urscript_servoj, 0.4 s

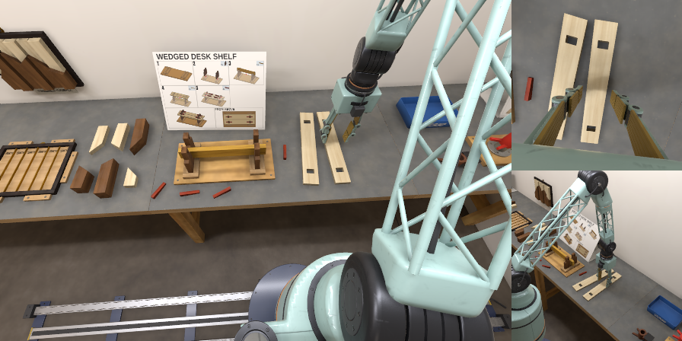R joints 15 41 128 0 11 -14, 604 -149 62, 0 0 -100, -1 -100 0, 74. Torso joints 227. Base. Camera 47 205 780, 51 -4 -86, -7 -100 0
servoj([0.2540, 0.7185, 2.2354, 0.0041, 0.1888, -0.2512])
rq_move(148)
set_torso([0.227])
set_base([0.000, 0.000, 0.0000])

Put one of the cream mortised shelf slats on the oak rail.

servoj([0.2536, 0.7497, 2.2355, 0.0015, 0.1568, -0.2481])
